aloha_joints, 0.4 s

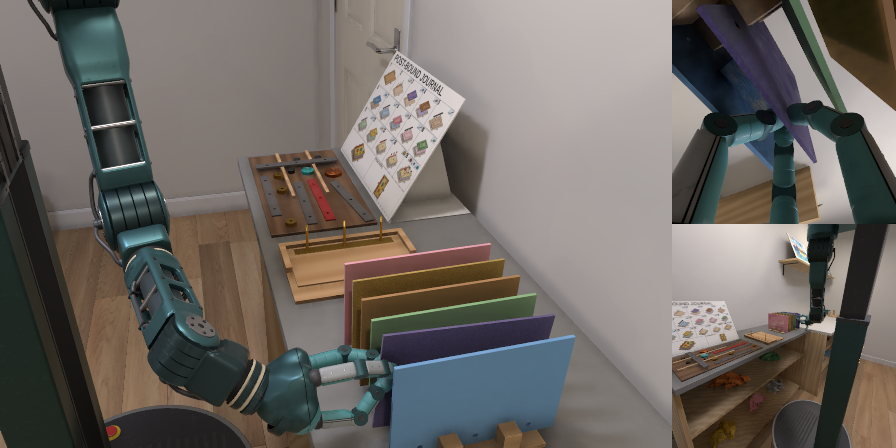R joints 77 21 67 52 -60 -107, 404 -438 115, 100 0 1, -1 49 87, 0, tips 0 -6 149, 10 6 152, -5 3 151. Torso joints 691. Base. Camera 212 -948 630, 21 84 -49, 97 -25 0
[1.347, 0.363, 1.170, 0.909, -1.049, -1.870, 0.00, 0.000, -0.006, 0.149, 0.010, 0.006, 0.152, -0.005, 0.003, 0.151, 0.691, 0.000, 0.000, 0.000]

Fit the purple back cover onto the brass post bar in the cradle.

[1.353, 0.361, 1.501, 0.856, -1.248, -1.600, 0.25, 0.000, 0.017, 0.133, -0.027, -0.015, 0.118, 0.027, -0.016, 0.119, 0.691, 0.000, 0.000, 0.000]
